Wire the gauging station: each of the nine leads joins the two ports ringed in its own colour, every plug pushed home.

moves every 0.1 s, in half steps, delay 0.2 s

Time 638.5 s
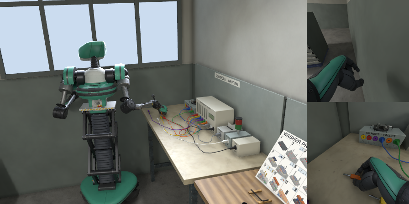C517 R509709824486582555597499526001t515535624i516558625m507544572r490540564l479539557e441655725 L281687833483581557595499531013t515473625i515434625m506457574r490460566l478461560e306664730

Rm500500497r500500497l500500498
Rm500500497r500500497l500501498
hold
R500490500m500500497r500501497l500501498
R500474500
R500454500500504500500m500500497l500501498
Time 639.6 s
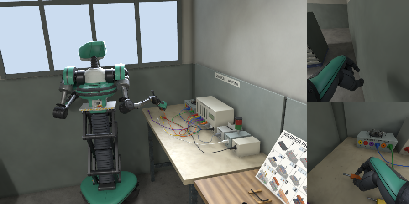C517 R511696823492582557599499514001t515535624i516558625m507544563r490541557l478541552e437656725 L281687833483581557595499531013t515473625i515434625m506457574r490460566l478461560e306664730

R534484484500540500500e502518517
R535488483500538500500e504518520
R534488484500538500500e516512518
R535490483500540500500e529506515
R535494483500540500500e540500510
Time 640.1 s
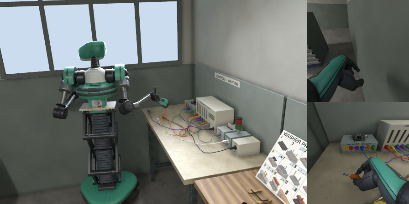C517 R520691819512582556598499480001t515535624i516558625m507545562r490542556l478541551e438660729 L281687833483581557595499531013t515473625i515434625m506457574r490460566l478461560e306664730

R537494484500540500500e549496511
R537492484499540498500e545502519
R537490484499540498500e532516533
R535490486498538501500e521526545
R536490487498538501500e520526551
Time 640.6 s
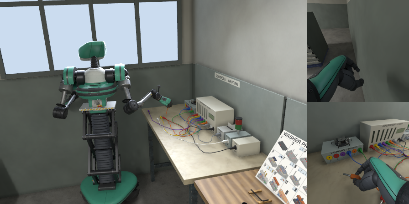C517 R530689815532581549584499446001t515535624i516558625m507545562r490542556l478541551e448661734 L281687833483581557595499531013t515473625i515434625m506457574r490460566l478461560e306664730

R536492487500540500500e525522553
R538492486500540500500
R538494486500540500500
R539494487500540500500
R539500490499540498500
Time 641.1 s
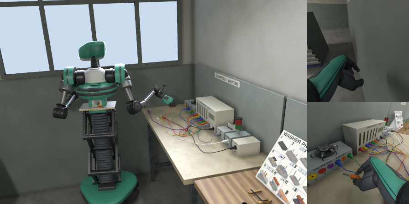C517 R540686810547581535561499420001t515535624i516558625m507545562r490542556l478541551e454667747 L281687833483581557595499531013t515473625i515434625m506457574r490460566l478461560e306664730

R542504493499538498500
R544512496500538500500e538498560
R550522497500538500500e541494560
R551534498500530500500
R549542502
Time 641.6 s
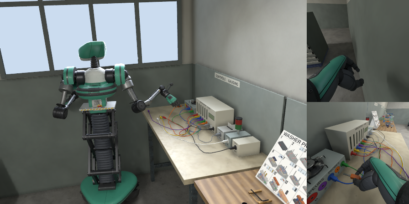C517 R551688807556581517529500404001t515535624i516558625m507545562r490542556l478541551e463668763 L281687833483581557595499531013t515473625i515434625m506457574r490460566l478461560e306664730

R539540506500504500500
R526532506
R515520503
hold
hold
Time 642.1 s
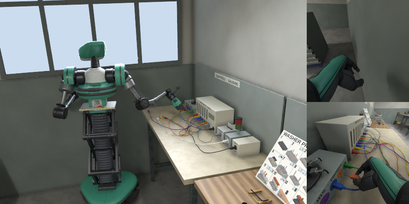C517 R562697808558581511519499402001t515535624i516558625m507545562r490542556l478541551e467666770 L281687833483581557595499531013t515473625i515434625m506457574r490460566l478461560e306664730

hold
hold
R503500500498502501500
R506498500
R510498502
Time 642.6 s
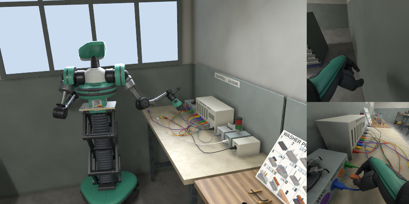C517 R562698808557581510519499402001t515535624i516558625m507545562r490542556l478541551e468666770 L281687833483581557595499531013t515473625i515434625m506457574r490460566l478461560e306664730

R513498502
R513498502
R510500502
R510500502
R510498502
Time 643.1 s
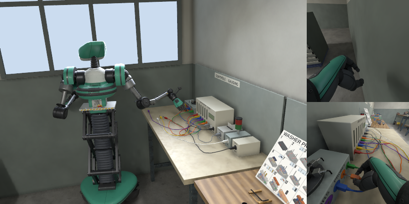C517 R565698808557582510519499402001t515535624i516558625m507545562r490542556l478541551e469665772 L281687833483581557595499531013t515473625i515434625m506457574r490460566l478461560e306664730

R507498502
hold
hold
hold
R504500502
R510500505
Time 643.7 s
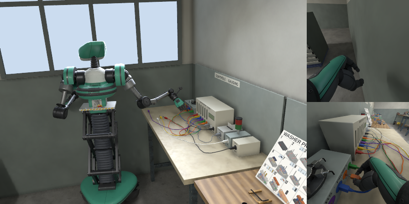C517 R567698809557581510519499402001t515535624i516558625m507545562r490542556l478541551e470665773 L281687833483581557595499531013t515473625i515434625m506457574r490460566l478461560e306664730

R512500505
R514500504
R511498504
hold
R504500502
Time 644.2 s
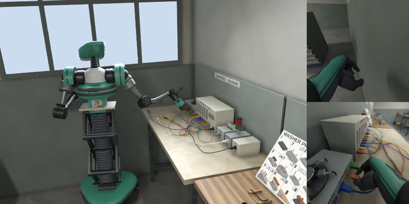C517 R569698809557582510519499402001t515535624i516558625m507545562r490542556l478541551e472664775 L281687833483581557595498531013t515473625i515434625m506457574r490460566l478461560e306664730

hold
Rt505529487i506472486m500500501r500501500
R504500505503504500500t507542475i509460474
R509500508507508502500t508544473i510458472
R513498509510512502500i510458471
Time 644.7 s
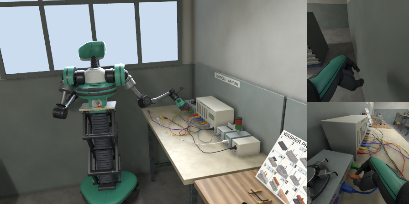C517 R569698809557582510518499402001t515536624i516558625m507545563r490543556l478541551e472664775 L281687833483581557595499531013t515473625i515434625m506457574r490460566l478461560e306664730

R516498510511514501500t508542474i511456470
R517500507507510499500t508539476i511454468m500500499
Rt509536478i512451467
hold
R511500504
